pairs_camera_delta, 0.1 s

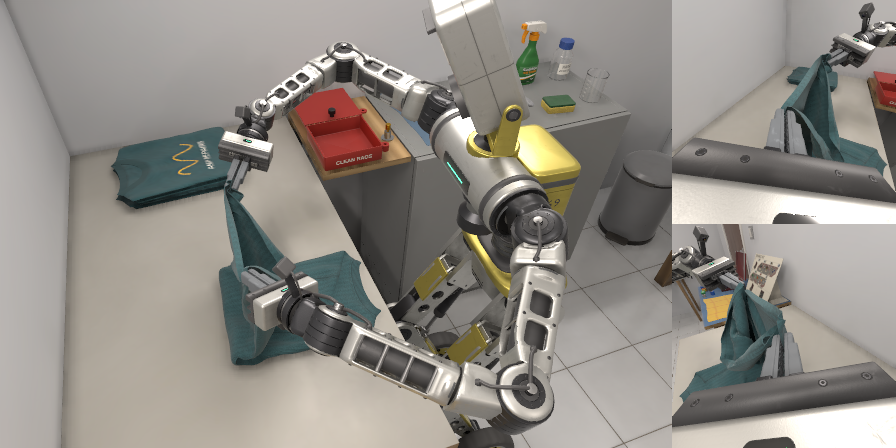R -218 -80 1113, -22 82 -53, -97 -26 -1, 4. L -149 94 924, -66 -30 69, 75 -28 60, 3. Base. Camera 1748, -1 -73 -68

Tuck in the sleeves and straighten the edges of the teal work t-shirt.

R: position x=-2 y=+1 z=+1 rotation rx=+0.0 ry=+0.2 rz=-0.2 grip=-4 | L: position x=-2 y=+1 z=+1 rotation rx=+0.1 ry=+0.1 rz=-0.1 grip=+3 | base forward=+43 left=+0 turn_left=+0.0
